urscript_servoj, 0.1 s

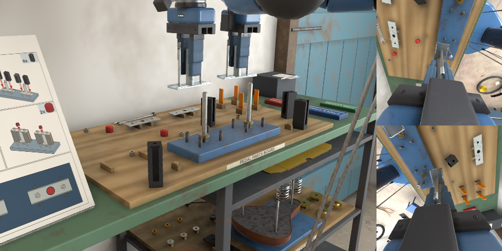R joints -17 9 98 0 -106 -61, 474 -95 182, 1 0 -100, 98 -21 1, 19. L joints -19 6 102 0 -109 -71, 447 89 187, 0 0 -100, -100 -1 0, 19. Torso joints 817. Base. Camera -136 627 311, 70 -64 -30, -67 -74 1
servoj([-0.2991, 0.1612, 1.7017, -0.0040, -1.8534, -1.0646]) # right
rq_move(204) # right
servoj([-0.3331, 0.1081, 1.7849, -0.0035, -1.8968, -1.2329]) # left
rq_move(204) # left
set_torso([0.817])
set_base([0.000, 0.000, 0.0000])

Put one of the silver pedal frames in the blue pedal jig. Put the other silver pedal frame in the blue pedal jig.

servoj([-0.3378, 0.1269, 1.7643, -0.0029, -1.8908, -1.2316]) # right
rq_move(225) # right
servoj([-0.3336, 0.1086, 1.7845, -0.0015, -1.8971, -1.2295]) # left
rq_move(225) # left
set_base([0.000, 0.000, 0.0003])
